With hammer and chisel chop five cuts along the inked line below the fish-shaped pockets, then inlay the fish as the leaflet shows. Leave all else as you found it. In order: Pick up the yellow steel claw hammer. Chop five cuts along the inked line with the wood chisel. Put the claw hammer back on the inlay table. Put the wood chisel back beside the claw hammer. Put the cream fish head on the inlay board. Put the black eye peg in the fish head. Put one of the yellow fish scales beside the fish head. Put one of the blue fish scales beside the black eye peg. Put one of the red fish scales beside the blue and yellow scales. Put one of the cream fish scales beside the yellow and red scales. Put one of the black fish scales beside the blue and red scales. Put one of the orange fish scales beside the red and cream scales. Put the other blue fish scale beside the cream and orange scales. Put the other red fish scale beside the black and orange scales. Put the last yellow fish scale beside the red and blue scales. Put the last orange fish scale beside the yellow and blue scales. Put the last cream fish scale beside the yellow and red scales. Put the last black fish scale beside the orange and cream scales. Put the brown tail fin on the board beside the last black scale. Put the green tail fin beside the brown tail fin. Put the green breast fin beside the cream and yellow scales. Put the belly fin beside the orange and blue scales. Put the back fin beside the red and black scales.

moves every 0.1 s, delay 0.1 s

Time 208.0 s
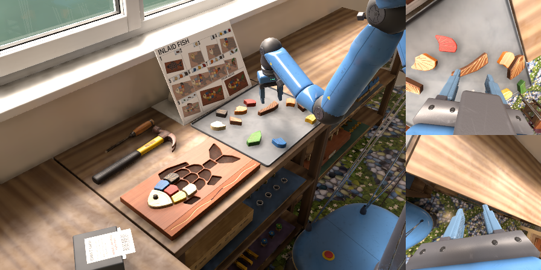C537 R666675638480587544516458589042e701675556 L570708588515598514597483516058e601671513

L513497512499475485500
L513496511497476484500
L513495510496477483500
L512494508494477482500
L512493507492478482500
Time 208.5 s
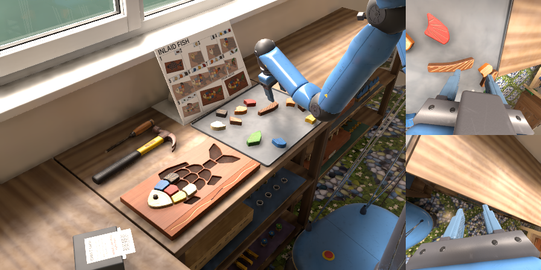C537 R666675638480587544516458589042e701675556 L577706594535591521571459558058e598670516

L512494506491480482500
L512495506490480482500
L512497505489480482500
L511499504488481482500
L511501504487481482500
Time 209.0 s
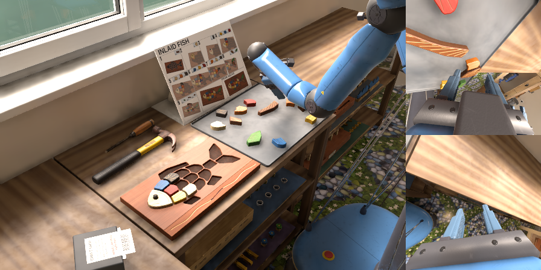C537 R666675638480587544516458589042e701675556 L584703598557579523526456586058e595668519

L511503504486481482500
L510506503486481483500
L510510503486481484500
L511513502485481484500
L510512502485483485500
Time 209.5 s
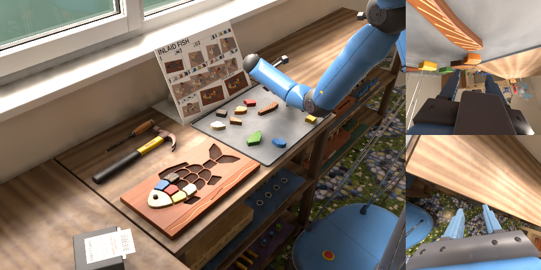C537 R666675638480587544516458589042e701675556 L589707600572564527481480596058e594668519

L508511502488486488500
L505508502492491493500
L502503500496496497500
hold
L500500500
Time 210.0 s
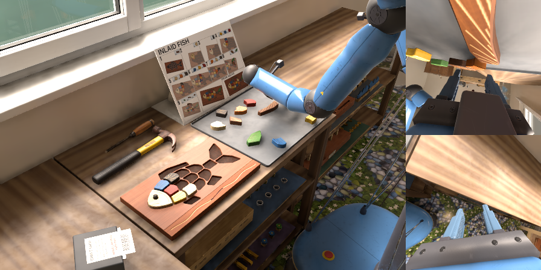C537 R666675638480587544516458589042e701675556 L592711600576557531462501592058e594668518

hold
L501503501
L503509502501500500500
L503512502
L503512501
L502509502
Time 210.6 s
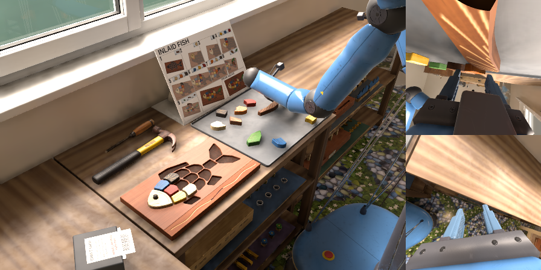C537 R666675638480587544516458589042e701675556 L593715601576557531462500592058e594668518

L502506501
L501504500
hold
hold
hold
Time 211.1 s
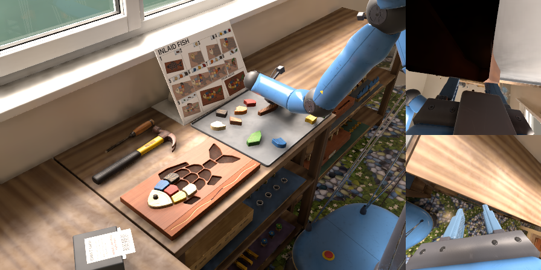C537 R666675638480587544516458589042e701675556 L594718602576557531462500592058e594668519

L500500500500501501494
hold
L500499500500500500500
hold
L500500500500500500494
hold
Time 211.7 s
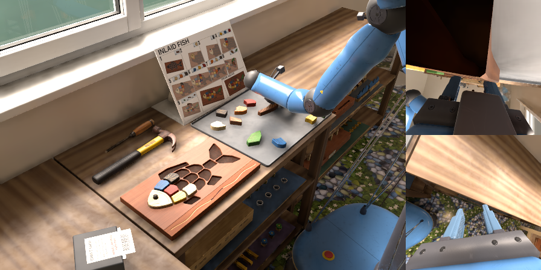C537 R666675638480587544516458589042e701675556 L594718602576557531462500593052e594668519

L500500500500500500494
hold
hold
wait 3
L499488498500500502500
L498477495501501506500
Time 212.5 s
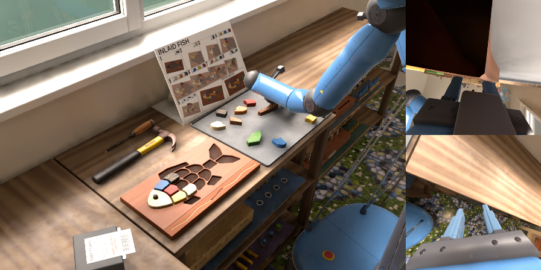C537 R666675638480587544516458589042e701675556 L594717602576558531462500593046e594667519

L497479489501503514500
L495487483501505522500
L494494480501506525500
L493498480501506525500
L493500481501505526500
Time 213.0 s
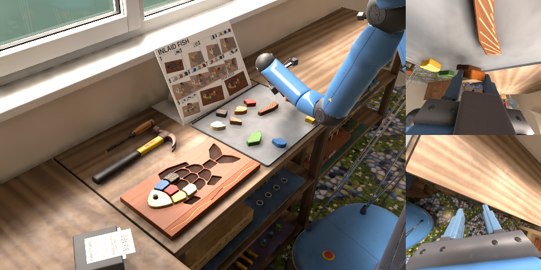C537 R666675638480587544516458589042e701675556 L591710594553580528472486595046e601671511

L493501481501505526500
L492501480501505526500
L492500480501505526500
L492500481501506526500
L492500481501506526500
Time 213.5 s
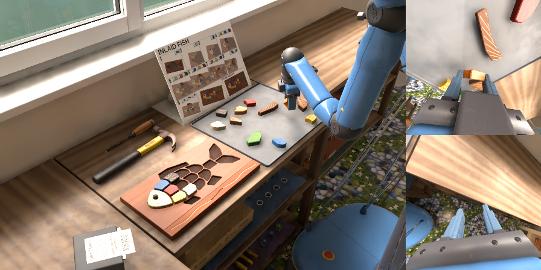C537 R666675638480587544516458589042e701675556 L587710583510596526491475596046e611675498

L492501480502505526500
L491501480502505526500
L491500481501505525500
L491499482501505525500
L491499482502505526500
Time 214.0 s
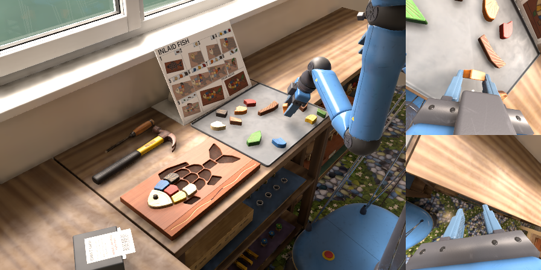C537 R666675638480587544516458589042e701675556 L582710572466590529514474596046e617675480

L491500481502505526500
L491500480502505526500
L491499480501505526500
L490499481501505526500
L490499481502505526500
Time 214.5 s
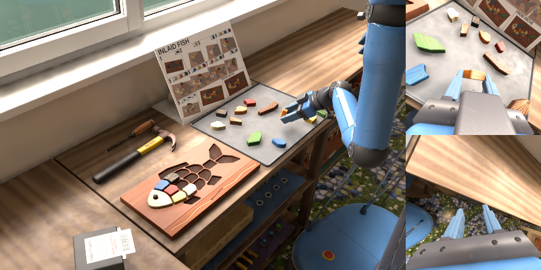C537 R666675638480587544516458589042e701675556 L578710561431563536535485593046e614671462

L490501481502505526500
L491505482501505525500
L494512487501504518500
L497518493501502510500
L499513497500501504500
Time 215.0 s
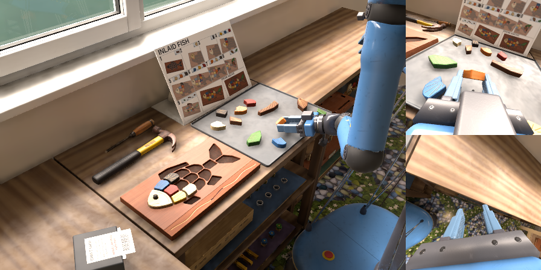C537 R665675638480587544516458589042e701675556 L573713552415529544546500589046e608668453

hold
hold
hold
L499504500
L499507500
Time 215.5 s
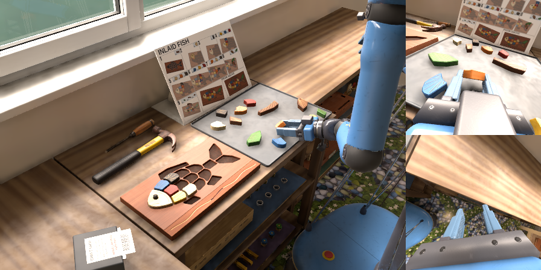C537 R666675638480587544516458589042e701675556 L573716552415528544546501589046e607668454

L500505500
hold
hold
L500500500500500500519
hold
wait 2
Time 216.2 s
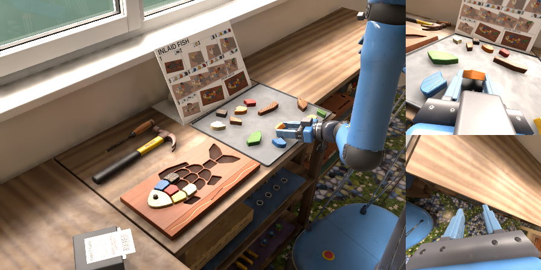C537 R666675638480587544516458589042e701675556 L573718552415527544546501589046e608668455

L500500500
hold
hold
hold
L500491500
L500483500500499499500
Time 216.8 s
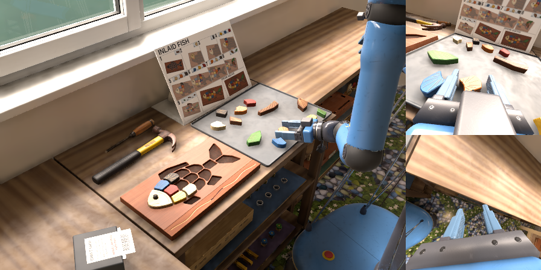C537 R666675638480587544516458589042e701675556 L573718552415527544546501589065e608668455

L501480499499497494500
L501482499498495488500
L501489499496493482500
L502497498495491478500
L503500498496490476500
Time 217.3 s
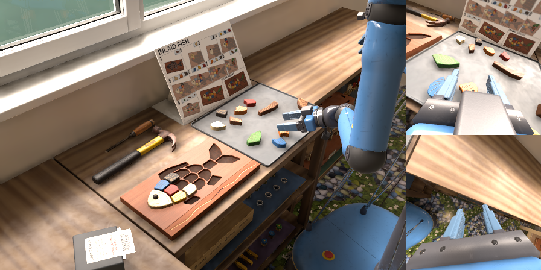C537 R666675638480587544516458589042e701675556 L573709552418544537539496592065e609667453

L502501498496490476500
L502501498495490476500
L502500498495491476500
L502500498496491476500
L503501498496490476500
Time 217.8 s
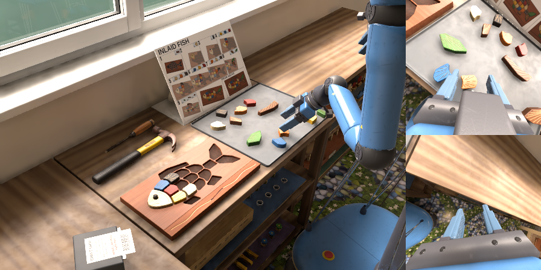C537 R666675638480587544516458589042e701675556 L575710550442579519518490598065e619670461

L503501498495490476500
L502501498495490476500
L502501498495490476500
L502501498495491477500
L502505498496494483500
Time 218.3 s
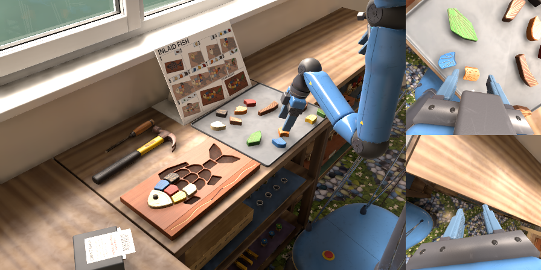C537 R666675638480587544516458589042e701675556 L576710549482598504496495600065e621674478

L501510498498496489500
L501507499
L500502500500499499500
L500500500
hold
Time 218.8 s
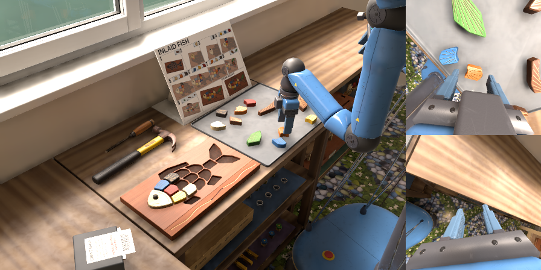C537 R666675638480587544516458589042e701675556 L577713549500600500488500599065e619675484

L500501500500501500500
L501506501499506500500
L502510503499510501500
L501510502500507501500
L501509500500503500500
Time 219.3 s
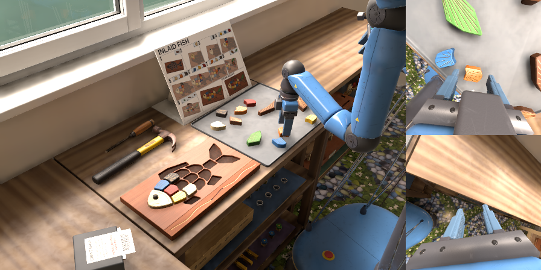C537 R666675638480587544516458589042e701675556 L577716550500600499498501600065e619675484

L500505500
hold
L500500500
hold
L500500500500500500494
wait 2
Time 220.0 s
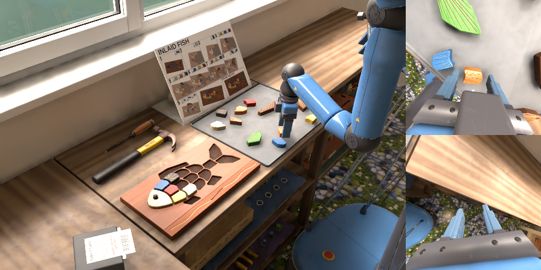C537 R666675638480587544516458589042e701675556 L577718550500600499499501600065e619675483

L500499500500500500494
hold
L500500500500500500494
hold
L500500500500500500494
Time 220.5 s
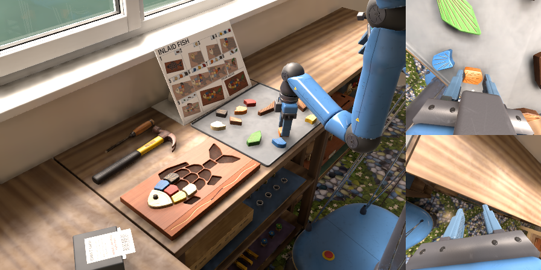C537 R666675638480587544516458589042e701675556 L577718550500600499499501600047e619675484

hold
L500500500501500500494
hold
L500500499500500500500
hold
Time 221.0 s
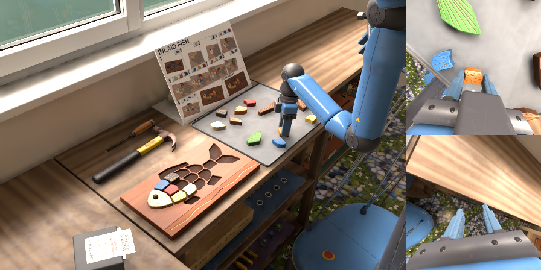C537 R666675638480587544516458589042e701675556 L577718550500600500499500600042e619675483

hold
L500488500
L498476499
L488473491502503502500
L476477482503506503500
L463486471502508503500
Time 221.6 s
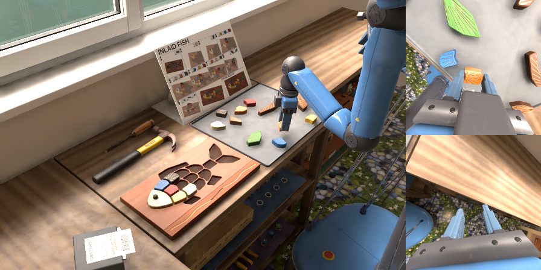C537 R666675638480587544516458589042e701675556 L575710548499600501501499600042e619675484

L452494463500510502500
L448498459498511502500
L448500459498512502500
L449501459497512502500
L449500459497512501500
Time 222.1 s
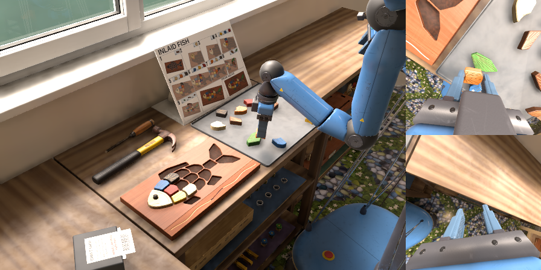C537 R666675638480587544516458589042e701675556 L550706528496600503520497598042e617675488

L449500458498512500500
L448500458498512500500
L449500459497512499500
L449500459498512498500
L449500458499512498500
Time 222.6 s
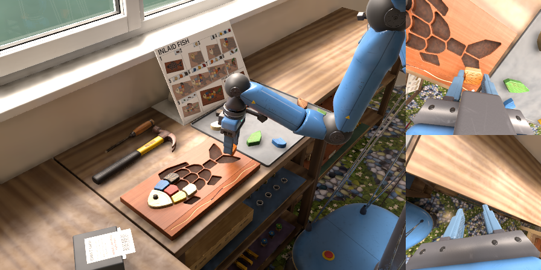C537 R666675638480587544516458589042e701675556 L523706505498600501542500591042e599674492

L449500458499512499500
L449500459499511500500
L450502460499511501500
L457509466499510501500
L468514474500508501500
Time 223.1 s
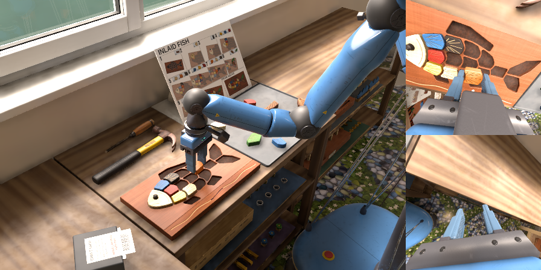C537 R665675638480587544516458589042e701675556 L495707483500600500561500579042e573665487

L483510486
hold
hold
L500500501
hold
